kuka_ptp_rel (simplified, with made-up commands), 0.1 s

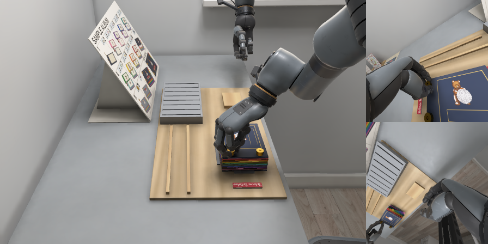R joints 38 90 -52 96 132 -71 87, 490 -330 150, -9 96 -26, 2 -26 -97, 15, tips 17 31 124, 25 63 125, 6 62 125, -13 40 66. L joints 90 49 -118 120 42 -73 137, 522 105 70, 0 1 -100, -87 -49 0, 9, tips 17 -33 123, 25 -59 125, 6 -59 124, -13 -40 62. Torso joints 673. Base. Camera 551 816 582, 10 -84 -53, -99 -11 -1

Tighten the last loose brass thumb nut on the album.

R: PTP_REL {A1 0.02, A2 -0.05, A3 0.00, A4 -0.11, A5 0.01, A6 -0.08, A7 -0.03}
R: GRIP(15.7)
L: PTP_REL {A1 0.26, A2 2.94, A3 -2.09, A4 0.45, A5 -6.33, A6 7.11, A7 -6.62}
L: GRIP(0.0)
